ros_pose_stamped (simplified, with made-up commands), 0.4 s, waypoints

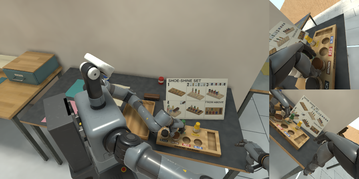R 614 -415 175, 9 15 -98, 51 84 17, 96, tips 17 -13 122, 29 106 123, 6 107 125, -18 107 121. L 457 -107 86, 1 1 -100, -100 3 -1, 53, tips 16 -12 124, 27 -81 125, 6 -81 125, -13 -40 67. Base. Camera -29 -545 994, 33 68 -66, 89 -46 -3
right_pose: {position: {x: 0.6142, y: -0.4149, z: 0.1753}, orientation: {x: 0.270, y: 0.959, z: 0.083, w: 0.025}}
right_gripper: {position: 0.0960}
right_thumb: {thumb_x: 0.0169, thumb_y: -0.0127, thumb_z: 0.1219}
right_index: {index_x: 0.0291, index_y: 0.1060, index_z: 0.1235}
right_middle: {middle_x: 0.0056, middle_y: 0.1070, middle_z: 0.1246}
right_ring: {ring_x: -0.0180, ring_y: 0.1068, ring_z: 0.1211}
left_pose: {position: {x: 0.4572, y: -0.1065, z: 0.0859}, orientation: {x: -0.695, y: 0.719, z: 0.001, w: 0.006}}
left_gripper: {position: 0.0526}
left_thumb: {thumb_x: 0.0164, thumb_y: -0.0120, thumb_z: 0.1236}
left_index: {index_x: 0.0266, index_y: -0.0806, index_z: 0.1249}
left_middle: {middle_x: 0.0056, middle_y: -0.0815, middle_z: 0.1247}
left_ring: {ring_x: -0.0131, ring_y: -0.0402, ring_z: 0.0668}
base: {forward: 0.0000, left: 0.0000, turn_left: 0.000}

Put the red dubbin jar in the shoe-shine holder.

right_pose: {position: {x: 0.6140, y: -0.4148, z: 0.1754}, orientation: {x: 0.270, y: 0.959, z: 0.083, w: 0.025}}
right_thumb: {thumb_x: 0.0168, thumb_y: -0.0127, thumb_z: 0.1219}
left_pose: {position: {x: 0.4433, y: -0.0955, z: 0.1504}, orientation: {x: -0.695, y: 0.719, z: -0.001, w: -0.003}}
left_gripper: {position: 0.0546}
left_thumb: {thumb_x: 0.0164, thumb_y: -0.0110, thumb_z: 0.1236}
left_index: {index_x: 0.0267, index_y: -0.0832, index_z: 0.1249}
left_middle: {middle_x: 0.0056, middle_y: -0.0825, middle_z: 0.1247}
left_ring: {ring_x: -0.0133, ring_y: -0.0402, ring_z: 0.0669}
base: {forward: 0.0002, left: 0.0000, turn_left: 0.000}
